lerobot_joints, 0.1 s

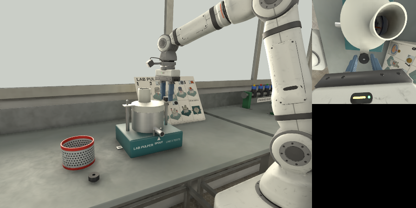R joints -20 9 100 0 71 101, 494 162 195, -1 0 -100, 99 16 -1, 39. Torso joints 407. Camera -162 568 332, 86 -46 -21, -47 -88 2
{"j1.pos": -20.3, "j2.pos": 9.5, "j3.pos": 99.9, "j4.pos": 0.3, "j5.pos": 70.9, "j6.pos": 101.0, "grip.pos": 35, "t1.pos": 407.1}

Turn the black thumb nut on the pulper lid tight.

{"j1.pos": -20.3, "j2.pos": 9.3, "j3.pos": 100.1, "j4.pos": 0.3, "j5.pos": 70.5, "j6.pos": 73.5, "grip.pos": 35, "t1.pos": 407.1}
